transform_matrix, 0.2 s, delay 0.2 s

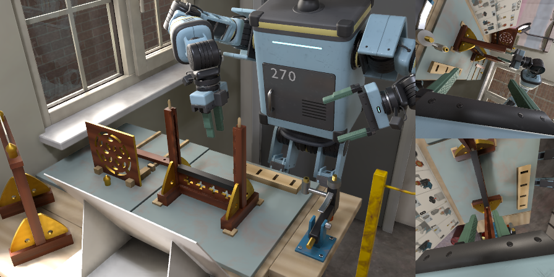R 541 -45 280, 1 14 -99, -100 0 -1, 35. L 392 234 313, 38 -83 -40, 16 -37 92, 110. Base. Camera 1386 527 824, -71 -50 -49, -56 83 -5
right matrix: -0.003 -1.000 0.006 0.541 -0.991 0.003 0.137 -0.045 -0.137 -0.006 -0.991 0.280; gripper: 0.035
left matrix: 0.912 0.157 0.380 0.392 0.411 -0.368 -0.834 0.234 0.008 0.917 -0.400 0.313; gripper: 0.110
base: 0.000 0.000 0.000

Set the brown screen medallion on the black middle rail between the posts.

right matrix: 0.343 -0.935 0.085 0.539 -0.919 -0.316 0.234 -0.086 -0.192 -0.159 -0.968 0.357
left matrix: 0.912 0.157 0.380 0.392 0.411 -0.368 -0.834 0.234 0.009 0.916 -0.400 0.313
